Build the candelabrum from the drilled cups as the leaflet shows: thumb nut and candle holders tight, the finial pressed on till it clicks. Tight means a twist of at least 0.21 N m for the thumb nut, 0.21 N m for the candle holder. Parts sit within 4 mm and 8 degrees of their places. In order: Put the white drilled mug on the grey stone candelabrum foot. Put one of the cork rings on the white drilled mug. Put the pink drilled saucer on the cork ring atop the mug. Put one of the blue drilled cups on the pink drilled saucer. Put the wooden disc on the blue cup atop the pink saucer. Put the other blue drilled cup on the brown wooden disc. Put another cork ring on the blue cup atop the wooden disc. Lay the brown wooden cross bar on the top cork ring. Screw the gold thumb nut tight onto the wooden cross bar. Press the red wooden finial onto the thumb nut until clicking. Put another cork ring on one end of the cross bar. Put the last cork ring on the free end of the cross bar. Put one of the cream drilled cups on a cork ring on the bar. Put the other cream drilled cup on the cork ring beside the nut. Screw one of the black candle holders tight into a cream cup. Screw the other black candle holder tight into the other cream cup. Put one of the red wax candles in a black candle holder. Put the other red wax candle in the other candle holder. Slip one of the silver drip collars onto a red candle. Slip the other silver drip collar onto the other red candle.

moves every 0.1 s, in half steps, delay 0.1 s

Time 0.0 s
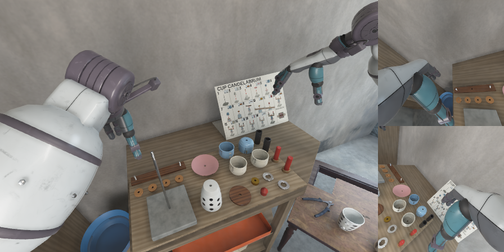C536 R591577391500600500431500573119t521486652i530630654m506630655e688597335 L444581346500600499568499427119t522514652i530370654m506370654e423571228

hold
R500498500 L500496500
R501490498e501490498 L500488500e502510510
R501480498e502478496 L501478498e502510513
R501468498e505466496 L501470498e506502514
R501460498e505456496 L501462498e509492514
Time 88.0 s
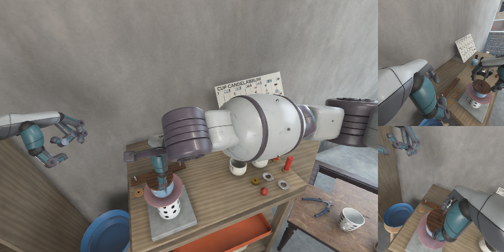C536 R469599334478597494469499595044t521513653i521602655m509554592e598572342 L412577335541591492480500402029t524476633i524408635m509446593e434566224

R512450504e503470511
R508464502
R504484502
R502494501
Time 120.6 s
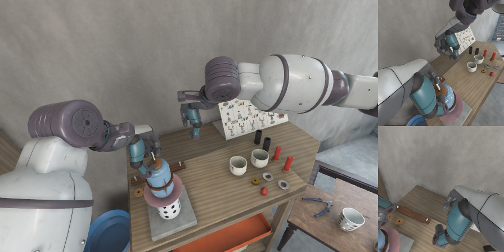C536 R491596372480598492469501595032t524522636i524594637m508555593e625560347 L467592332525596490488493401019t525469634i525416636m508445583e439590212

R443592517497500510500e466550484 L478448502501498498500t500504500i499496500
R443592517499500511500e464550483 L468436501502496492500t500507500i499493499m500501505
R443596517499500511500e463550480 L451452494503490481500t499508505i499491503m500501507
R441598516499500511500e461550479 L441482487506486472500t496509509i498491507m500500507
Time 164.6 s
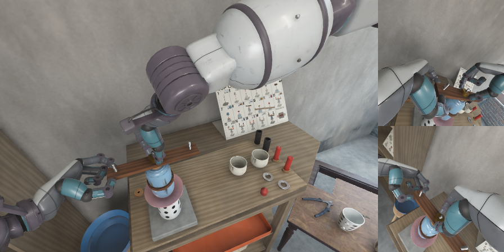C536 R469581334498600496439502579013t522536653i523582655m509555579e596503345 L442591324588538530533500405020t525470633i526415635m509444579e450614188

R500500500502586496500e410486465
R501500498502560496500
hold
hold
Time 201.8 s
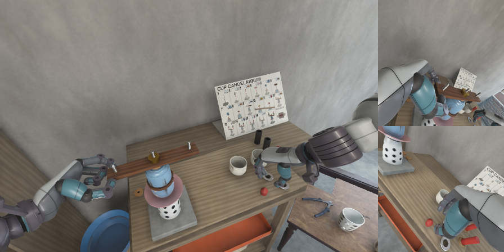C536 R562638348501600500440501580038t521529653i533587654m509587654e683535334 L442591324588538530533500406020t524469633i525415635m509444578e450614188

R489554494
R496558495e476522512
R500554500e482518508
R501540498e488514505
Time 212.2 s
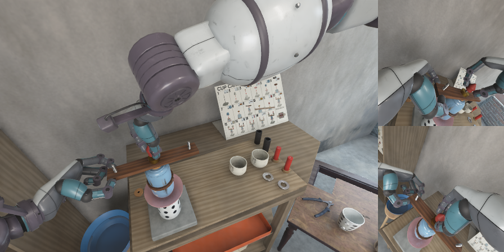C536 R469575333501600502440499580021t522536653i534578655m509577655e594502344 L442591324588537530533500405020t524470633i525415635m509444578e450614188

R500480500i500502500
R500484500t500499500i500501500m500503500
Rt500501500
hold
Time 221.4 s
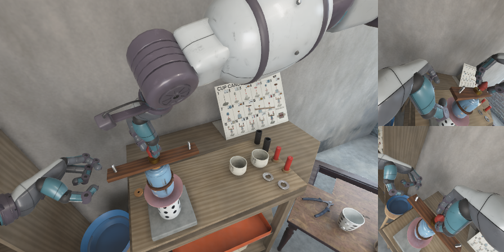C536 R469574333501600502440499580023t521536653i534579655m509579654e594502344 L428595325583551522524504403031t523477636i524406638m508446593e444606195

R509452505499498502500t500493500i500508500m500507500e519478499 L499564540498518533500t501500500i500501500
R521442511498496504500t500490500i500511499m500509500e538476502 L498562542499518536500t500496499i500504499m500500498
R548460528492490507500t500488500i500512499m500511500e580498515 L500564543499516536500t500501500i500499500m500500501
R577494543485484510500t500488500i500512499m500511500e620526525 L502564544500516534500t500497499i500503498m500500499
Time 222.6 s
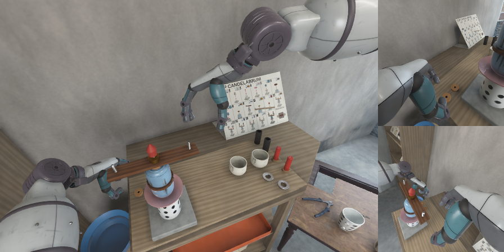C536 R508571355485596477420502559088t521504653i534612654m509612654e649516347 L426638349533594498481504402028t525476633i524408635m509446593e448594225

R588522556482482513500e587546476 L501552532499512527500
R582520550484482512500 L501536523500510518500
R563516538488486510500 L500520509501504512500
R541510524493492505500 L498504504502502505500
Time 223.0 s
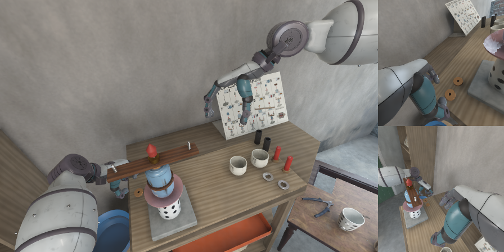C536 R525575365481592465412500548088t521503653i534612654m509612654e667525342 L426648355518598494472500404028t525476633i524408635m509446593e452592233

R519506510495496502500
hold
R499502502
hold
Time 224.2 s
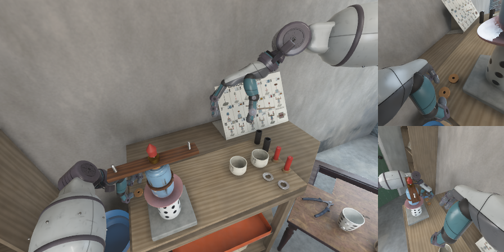C536 R529575367480590462411500546088t521503653i534612654m509612654e671528340 L430657354516599495471500404028t525476633i524408635m509446593e455597231

L505526498
L503518499
hold
hold
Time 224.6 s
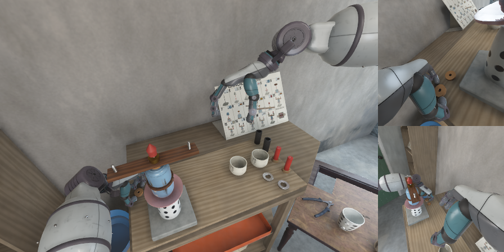C536 R529575367480590462411500546088t521503653i534612654m509612654e671528340 L431661354516599495472500404028t525476633i525408635m509446593e456598231

hold
Lt499500500
Lt499499500i500502500
Lt500496500i501505500
Lt500495500
Lt500495500i501505500
Li500505500
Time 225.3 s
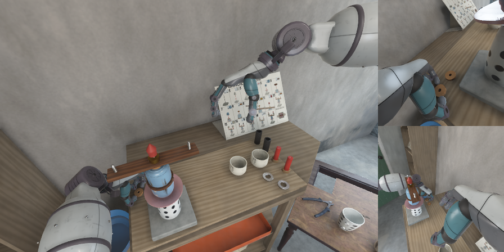C536 R529575367480590462411500546088t521503653i534612654m509612654e671528340 L431661354516599495472500404022t524472633i525413635m509446593e456598231

Lt500498500i500505500
Lt500501500i499500500
Li500501500m500500499
Lt500498499i500502498m500500496
Lt500496499i501504498
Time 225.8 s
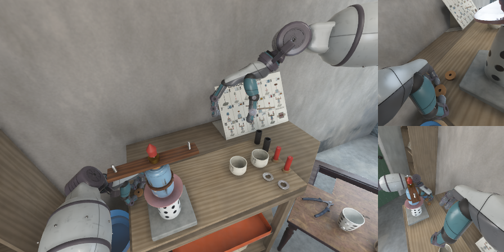C536 R529575367480590462411500546088t521503653i534612654m509612654e671528340 L431661354516599495472500404020t524471633i525416635m509446592e456598231

Lm500500496
Lt500495499i501505499m500500496
L500500500m500500496
L500498500m500500496
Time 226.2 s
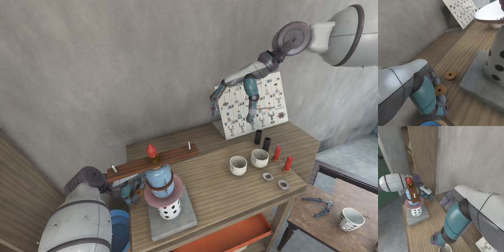C536 R529575367480590462411500546088t521503653i534612654m509612654e671528340 L431661354516599495472500404018t524469633i526417634m509446588e456598231

L500492500i501506499m500500496
L500482500m500500496
L500474500
L500472500t500498499i500504499m500500497
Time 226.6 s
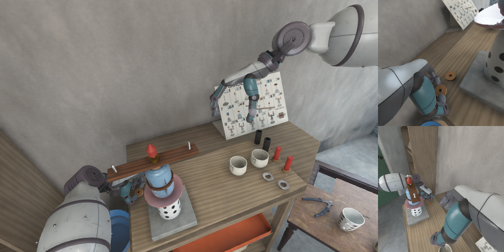C536 R529575367480590462411500546088t521503653i534612654m509612654e671528340 L431660354516599495471500404017t525468633i526417635m509445583e455598231

L500476500t500500499i500502499m500499499
L500486500m500499501
Lm500500502
Lm500500502
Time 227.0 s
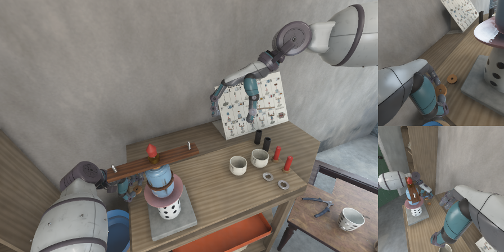C536 R529575367480590462411500546088t521503653i534612654m509612654e671528340 L430655354516599495472500404018t525469633i526417635m509445581e454597230

hold
L501498498
L497486494
L490470488500498500500
L481442476m500501501
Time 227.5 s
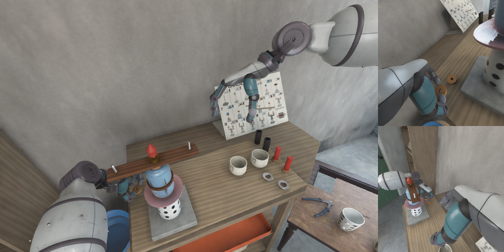C536 R529575367480590462411500546088t521503653i534612654m509612654e671528340 L430653353516599495472500404018t525469633i526417635m509445582e453597228

L475420466498498499500e463482462
L471404462498496499500m500500501e458474460
L470400459t499498499i500503499
L470402459498498499500m500499498
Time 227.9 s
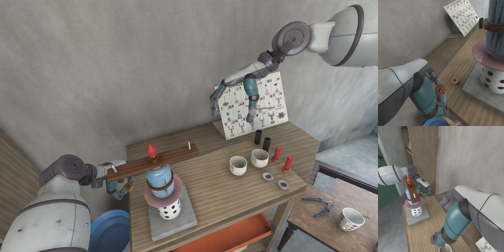C536 R529575367480590462411500546088t521503653i534612654m509612654e671528340 L426639348516599495474500404017t525469633i526417635m509446583e447594222

L470404459498498499500t500497499i501504499m500499497
L473400461498496499500t500496499m500500497
L478398461i501505498m500500497
L493396467498498499500
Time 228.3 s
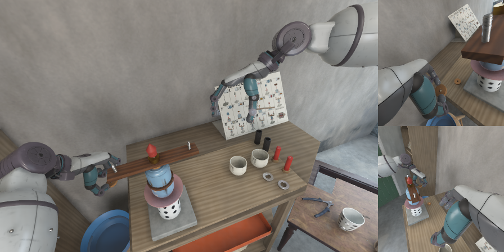C536 R529575367480590462411500546088t521503653i534612654m509612654e671528340 L419616339516599495476499403017t525468633i526417635m509445581e439587214

L510396473498496499500t500495498i501507498
L533400481
L553406490498496499500
L571418499e492482502
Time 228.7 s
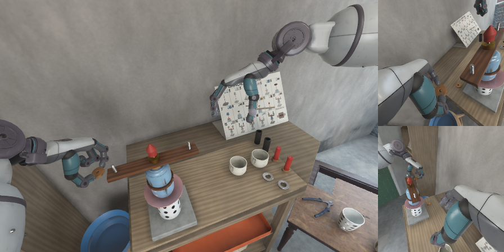C536 R529575367480590462411500546088t521503653i534612654m509612654e671528340 L423596333516599495478499402017t525468634i526417635m509445579e435583212

L580424507498498499500
L585430511500498500500
L588434513
L589436511499496497500
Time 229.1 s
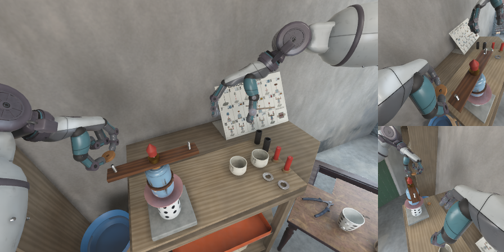C536 R529575367480590462411500546088t521503653i534612654m509612654e671528340 L437582334515599495480498402017t525469634i526417635m509445579e435580214

L591436512
L589436511498498499500
L591436512500498500500
L591434512500496500500
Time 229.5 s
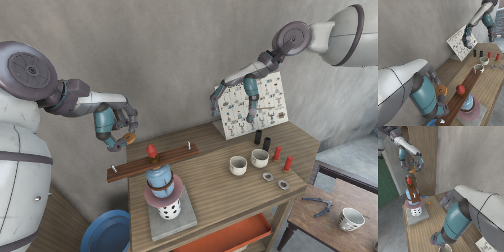C536 R529575367480590462411500546088t521503653i534612654m509612654e671528340 L457567337516599495483498402017t525469634i526417635m509445579e437576223

L591438512
L589436511498498499500
L589442511498498499500
L591466512500496500500
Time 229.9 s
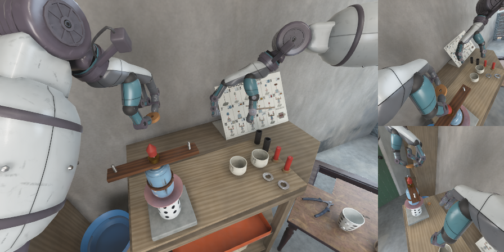C536 R529575367480590462411500546088t521503653i534612654m509612654e671528340 L476554339516599495485498401017t525469634i526417635m509445579e441571233

L588502513500496500500
L563550509
L531586505500498500500
L506606501498498499500
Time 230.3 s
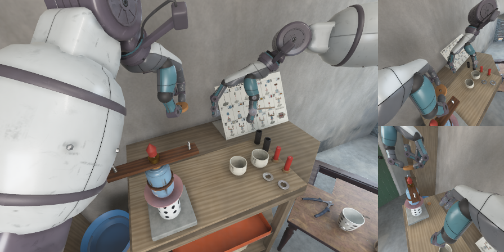C536 R529575367480590462411500546088t521503653i534612654m509612654e671528340 L491558341515599495487497401017t525469634i526417635m509445579e445576236

L498602499500498500500t500496498i501505499
L498578499500498500500t499498498i500503499m500500501
L500552500m500500503
L502522501i500504499
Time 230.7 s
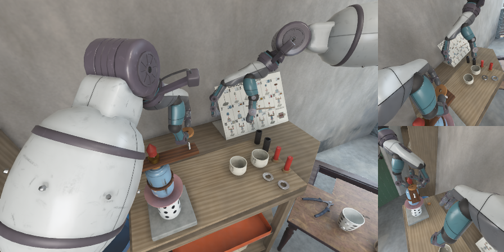C536 R529575367480590462411500546088t521503653i534612654m509612654e671528341 L491575341515599495489497401017t525468634i526417636m509445579e446584231

L502510501t500498499m500501503
hold
hold
L500504500501500503500
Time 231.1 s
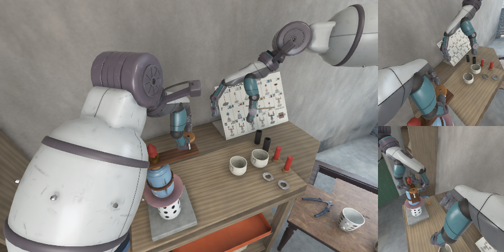C536 R529575367480590462411500546088t521503653i534612654m509612654e671528340 L491578341515599495489497401017t525468634i526417636m509446583e446586230

L501506498500500504500
L501510498499500506500
L500512500500500509500
L500514500
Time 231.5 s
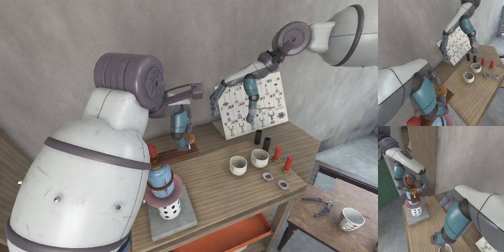C536 R529575367480590462411500546088t521503653i534612654m509612654e671528340 L491579341513599495489496401017t525468634i526417636m509446583e446586229

L500514500
L500512500
L500510500
hold
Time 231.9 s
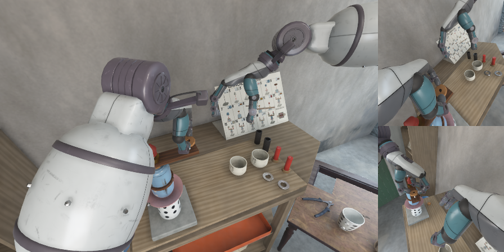C536 R529575367480590462411500546088t521503653i534612654m509612654e671528340 L491582341510599495489496401017t525468634i526417636m509446583e446587229

hold
hold
L500504500499500502500
L499512502
L499520502496500503500
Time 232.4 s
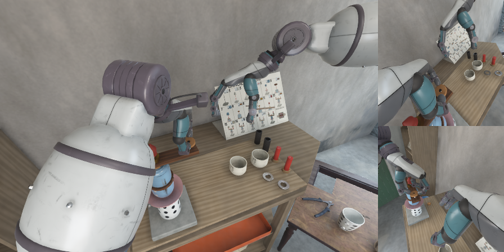C536 R529575367480590462411500546088t521503653i534612654m509612654e671528340 L491583341509599495489496401017t525468634i526417636m509446583e446587229

R500500500 L500524500496500503500
L502518501
L502514501
hold
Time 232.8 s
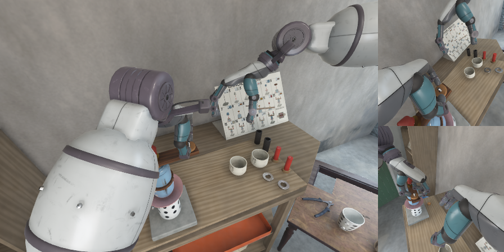C536 R529575367480590462411500546088t521503653i534612654m509612654e671528340 L491587341508599493489494401017t525468634i526417636m509446583e447588228

hold
L500502500
hold
Li500503499m500500501
Lt500499500i500501500m500500501
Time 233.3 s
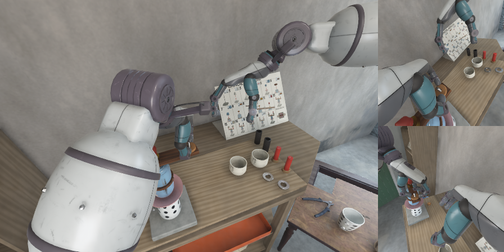C536 R529575367480590462411500546088t521503653i534612654m509612654e671528340 L491588341508599493489494401017t525468633i525417636m509446583e447588228

Lt500501500i500499500m500500499
Lm500500499
Lt500502500i500499500
Lt500502500i500499500
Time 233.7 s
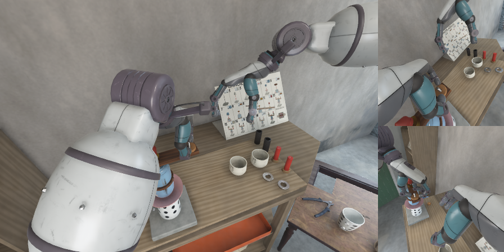C536 R529575367480590462411500546088t521503653i534612654m509612654e671528340 L491588341508599493489494401018t525469633i525416636m509446583e447589228

L498498499t500504501i499497500
L497486501t500507500i499491499m500500503
L498468504i499491499m500500506
L497436505t500503499i500495499m500500507
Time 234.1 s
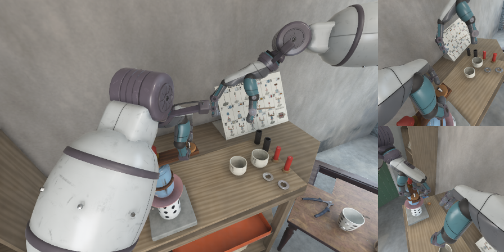C536 R529575367480590462411500546088t521503653i534612654m509612654e671528341 L491586341508599493489494401026t525475634i525410636m509446584e447588228

L495410504i500499500m500500506
L496394503499502497500i500501500m500500504
L496390500500502496500m500500503
L486390501499502493500
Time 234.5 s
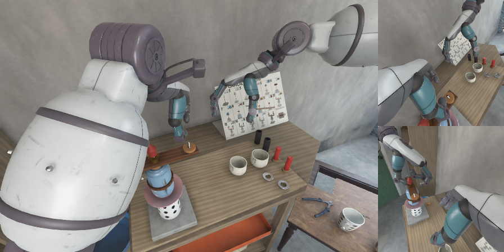C536 R529575367480590462411500546088t521503653i534612654m509612654e671528340 L490565342510599493488494401029t524476633i524408635m509446592e445576236

L471402503500502491500
L442452507498502490500
L414508509500502491500
L400550510500502491500
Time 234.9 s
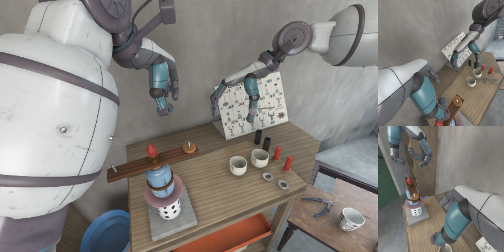C536 R529575367480590462411500546088t521503653i534612654m509612654e671528340 L480554343516598493486495401029t524476633i524408635m509446593e443570237

L400564510500502491500
L407568509499500493500
L410570511500500496500
L410568511500500496500
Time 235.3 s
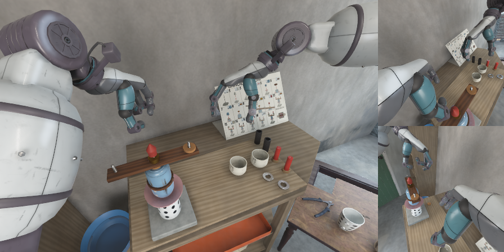C536 R529575367480590462411500546088t521503653i534612654m509612654e671528340 L463566345521597492485495401029t524476633i524408635m509446593e441574232

L408568510501502494500
L407570509501502494500
L407570509501502494500
L408566510501500494500
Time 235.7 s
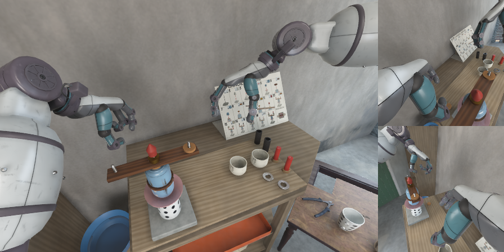C536 R529575367480590462411500546088t521503653i534612654m509612654e671528340 L442581348526596492483496402029t524476633i524408635m509446593e441577228

L410568511500500496500
L415572511502500496500
L421578512500502496500
L438590515501502494500
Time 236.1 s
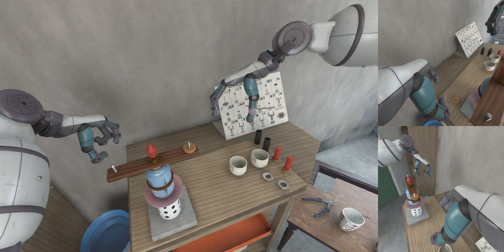C536 R529575367480590462411500546088t521503653i534612654m509612654e671528340 L427594349530595492482497402029t524476633i524408635m509446593e441577230

L457600518501502494500
L485608519500502496500e523512521
L511608522500502496500e525520520
L532604521500500496500e528532515
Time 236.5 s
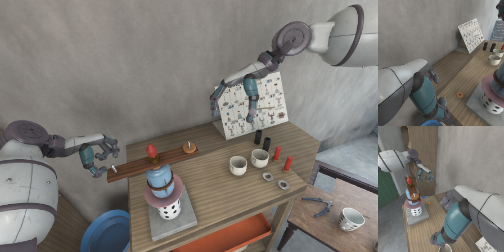C536 R529575367480590462411500546088t521503653i534612654m509612654e671528340 L420616353536593491480498402029t524476633i524408635m509446593e446577236

L544604519501500494500
L549600519501502494500
L551598518500502496500
L551598518500502496500
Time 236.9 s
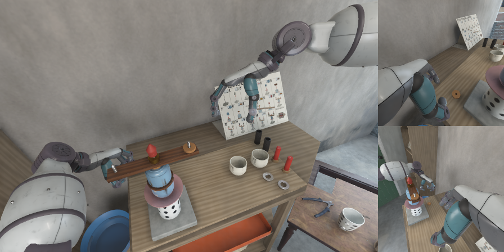C536 R529575367480590462411500546088t521503653i534612654m509612654e671528340 L429635357540591491479499402029t524476633i524408635m509446593e451583239

L548594516500500496500
L537570515500500496500
L525546509
L512520504
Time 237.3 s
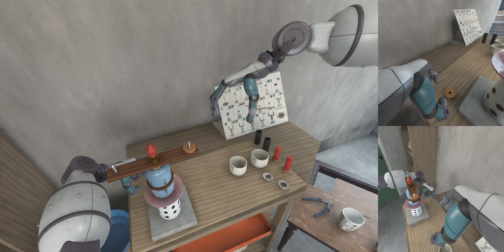C536 R529575367480590462411500546088t521503653i534612654m509612654e671528340 L438652360543590490479500402029t524476633i524408635m509446593e460589244

L503510499
hold
hold
L508504498
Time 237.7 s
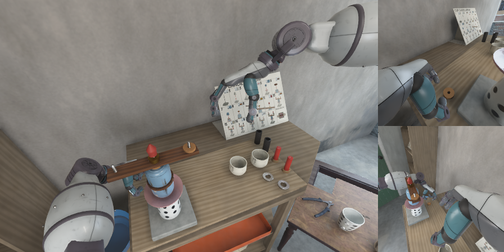C536 R529575367480590462411500546088t521503653i534612654m509612654e671528340 L438653360542590490479500402029t524476633i524408635m509446593e460589244

L518508496
L526520494
L529528493
L523532494
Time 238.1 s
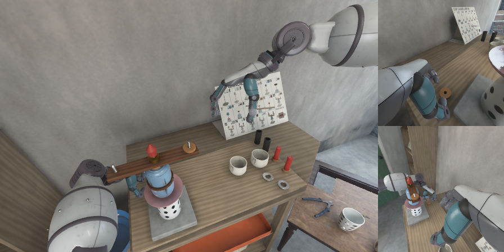C536 R529575367480590462411500546088t521503653i534612654m509612654e671528340 L442656359542590490479500402029t524476633i524408635m509446593e461593242

L515528497
L507518499
L507514499
Lt501500501
